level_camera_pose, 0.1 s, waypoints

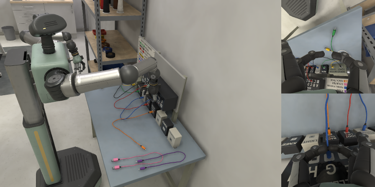R 144 842 1096, 4 99 11, -35 -9 93, 0, tips 0 -10 128, 23 77 145, 0 8 131, -23 78 145. L -442 871 1491, 36 92 -14, 15 9 98, 16, tips 0 18 129, 23 -101 131, 0 -16 130, -23 -103 129. Base. Camera 1020, 4 59 81, 100 -8 0
R536710524504599511465491593000t500500500i500500500m500500500r500500500 L390718623536592486515509598016t500500500i500500500m500500500r500500500 B500500500

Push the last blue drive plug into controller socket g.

R536710524505599512464490593000t500512492m500480485r500501500 L392720623536592487514509599016i500498498m500499500r500499500 B499500500
